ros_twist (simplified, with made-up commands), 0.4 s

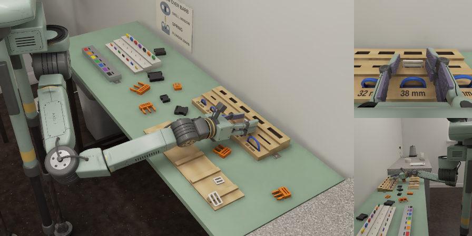R 811 -267 52, 94 28 -21, 29 -96 0, 54. Base. Camera 306 -1285 901, 21 77 -60, 97 -26 0

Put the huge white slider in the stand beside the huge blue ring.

twist: {linear: {x: -0.041, y: -0.010, z: 0.041}, angular: {x: -0.03, y: 0.13, z: 0.01}}
gripper: {position: 0.068}
cmd_vel: {linear: {x: 0.000, y: 0.000}, angular: {z: 0.000}}
